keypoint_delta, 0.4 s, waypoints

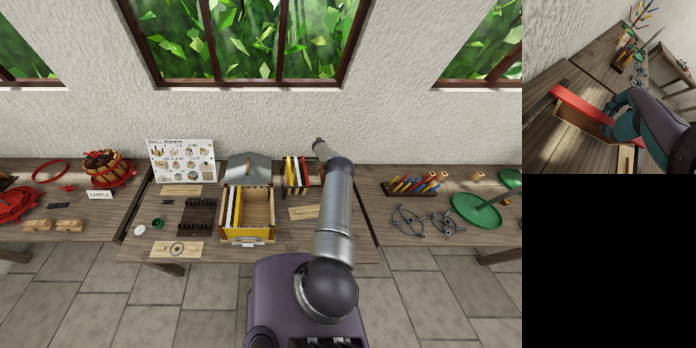R 420 843 691, 0 100 0, 100 0 -1, 17, tips 15 31 125, 24 62 126, 7 64 126, -10 40 66, -21 39 60. Base. Head 0 52. Camera 1759, 0 79 61, 100 0 0

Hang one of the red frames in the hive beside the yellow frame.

R500484500517499501483499501t502519493i499493497m499491496r500500495l502500495 B500500500
